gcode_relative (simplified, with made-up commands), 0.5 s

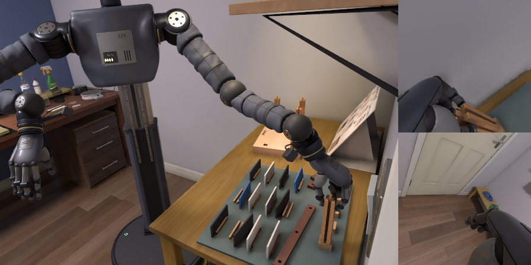R 483 -208 253, 0 0 -100, 100 0 0, 96, tips 15 -12 123, 21 106 124, 4 106 125, -13 107 122, -28 104 102. L 633 550 157, 1 0 -100, -69 -73 0, 11, tips 15 -28 125, 15 -65 126, 6 -43 74, -10 -40 66, -21 -40 59. Base. Camera 1176 178 664, -90 7 -42, 12 99 -9

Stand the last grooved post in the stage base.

T2 G91 G1 X-14.7 Y0.5 Z47.6 A0.0 B0.0 C0.0 S0.0
T2 M100 (thumb) 1.9 -17.6 -7.2
T2 M100 (index) 3.3 23.0 -7.8
T2 M100 (middle) 0.1 0.0 -4.2
T2 M100 (ring) 0.1 -0.5 -4.2
T2 M100 (little) 0.7 0.0 -2.8
